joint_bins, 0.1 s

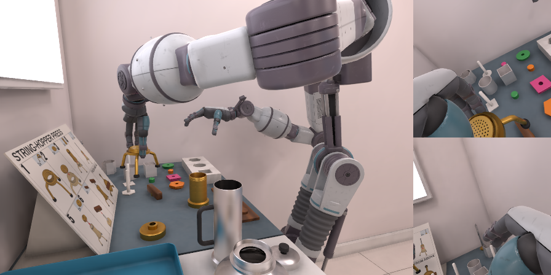R joints -12 18 -6 138 31 -40 42, 473 -79 1030, 38 76 -52, 92 -25 30, 119, tips 21 -14 152, 30 130 154, 6 130 155. L joints 61 65 -65 108 82 -51 -13, 615 264 1003, 1 0 -100, -62 78 0, 67, tips 21 -13 153, 30 -100 155, 5 -100 154. Torso joints 569. Base. Camera 261 1010 1192, 16 -97 -19, -99 -17 -1

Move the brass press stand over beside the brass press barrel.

128 128 128 128 128 128 128 255 128 128 128 128 128 128 128 128 128 122 133 128 125 140 131 106 112 128 128 128 128 128 128 128 128 128 128 128 128 128
